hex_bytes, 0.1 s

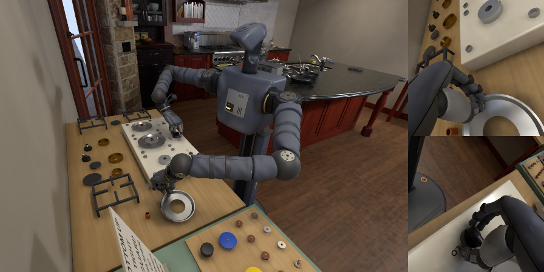R -124 576 1006, 0 100 0, 81 0 -58, 36, tips 16 20 125, 24 70 126, 6 71 125, -10 43 56, -22 42 51. L -109 598 589, 1 100 -2, 72 -2 -70, 0, tips 15 -39 124, 23 -52 125, 6 -52 125, -10 -40 62, -21 -40 55. Base. Camera 645, 3 50 87, 100 -5 0

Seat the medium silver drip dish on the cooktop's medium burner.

7EB7EF7857FD7FF81D7A27F97EA8007FA82D8008008208008007F981C7FE7FA8137FE8577718E98027FCFFF8008008008008008008008008008008007F17FD8007F2800800800
